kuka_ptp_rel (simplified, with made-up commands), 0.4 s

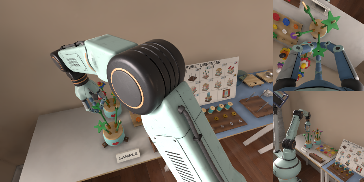R joints -32 32 74 -8 82 -51, 444 258 1053, -18 -20 -96, 5 98 -21, 22, tips 0 -12 146, 11 6 147, -28 16 146. Torso joints 281. Base. Head -16 46. Camera 50 188 1533, 67 -19 -72, -28 -96 0

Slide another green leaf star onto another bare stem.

PTP_REL {A1 0.18, A2 0.11, A3 2.93, A4 -0.10, A5 -3.04, A6 0.28}
GRIP(7.5)
